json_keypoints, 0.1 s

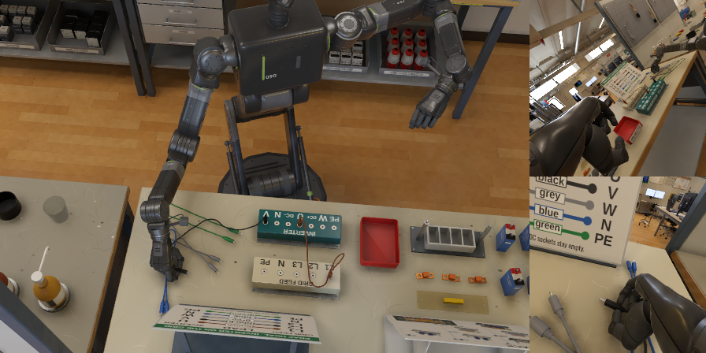R 534 -463 -5, 21 37 -91, 87 -50 0, 2, tips 18 34 105, 19 59 107, 7 44 67, -10 41 60, -22 40 55. L 357 350 252, 24 -35 -90, -52 74 -43, 10, tips 17 -29 106, 17 -65 108, 6 -43 74, -10 -40 66, -21 -39 60. Base. Camera 1291 -405 1716, -51 15 -85, 26 97 1
{"right": {"points": [508.8, -506.5, 103.9, 524.5, -457.0, -4.9, 543.9, -468.1, -4.8], "thumb": [17.7, 34.1, 104.9], "index": [18.7, 59.1, 106.7], "middle": [6.7, 43.8, 67.5], "ring": [-9.6, 41.0, 60.1], "little": [-21.6, 40.2, 54.7]}, "left": {"points": [327.4, 392.5, 360.3, 348.6, 361.7, 245.2, 364.5, 339.1, 258.2], "thumb": [17.2, -28.8, 106.4], "index": [17.5, -65.4, 107.9], "middle": [6.3, -43.2, 74.0], "ring": [-9.8, -39.8, 65.9], "little": [-21.5, -38.9, 59.5]}, "base": [0.0, 0.0, 0.000]}

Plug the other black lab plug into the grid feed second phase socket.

{"right": {"points": [510.6, -502.6, 100.8, 524.9, -452.4, -7.9, 546.0, -464.4, -8.0], "thumb": [17.7, 32.2, 105.9], "index": [18.7, 60.1, 107.7], "middle": [6.7, 43.8, 71.5], "ring": [-9.6, 41.0, 63.1], "little": [-21.5, 39.4, 56.6]}, "left": {"points": [328.0, 392.5, 360.2, 348.9, 361.9, 245.0, 365.0, 339.1, 258.1], "thumb": [17.2, -28.9, 106.4], "index": [17.9, -65.2, 107.6], "middle": [6.3, -43.3, 74.2], "ring": [-9.9, -39.8, 65.8], "little": [-21.1, -39.4, 59.2]}, "base": [0.0, -0.1, 0.000]}
